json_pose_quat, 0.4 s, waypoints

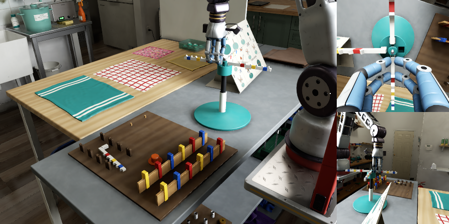R 695 -191 1109, 2 0 -100, -28 96 0, 2, tips 18 -9 145, 18 10 145, -18 9 146, -18 -10 145. Base. Camera 77 735 1499, 60 -63 -49, -74 -67 -4
{"arm": {"position": [0.695, -0.191, 1.109], "rotation": [0.008, -0.142, 0.990, -0.001], "gripper": 0.002, "thumb": [0.018, -0.009, 0.145], "index": [0.018, 0.010, 0.145], "middle": [-0.018, 0.009, 0.146], "ring": [-0.018, -0.010, 0.145]}, "base": [0.000, 0.000, 0.000]}

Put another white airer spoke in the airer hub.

{"arm": {"position": [0.695, -0.191, 1.107], "rotation": [0.009, -0.142, 0.990, 0.000], "gripper": 0.004, "index": [0.018, 0.011, 0.145], "middle": [-0.018, 0.010, 0.146], "ring": [-0.018, -0.011, 0.145]}, "base": [0.000, 0.000, -0.001]}
